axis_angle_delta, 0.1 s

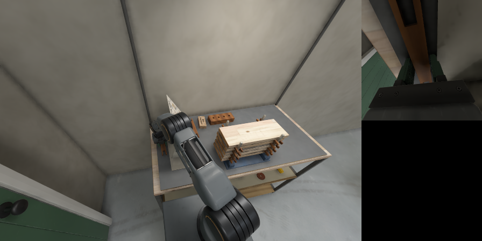R 581 166 27, 0 -9 -100, 4 -100 9, 38. Base. Head -12 46. Camera 19 150 817, 68 -14 -72, -20 -98 0

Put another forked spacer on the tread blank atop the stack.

position: 0.0 0.0 0.0; rotation: -0.05 0.11 0.99 0.3; gripper: 0.0
base: 0.0 0.0 0.0
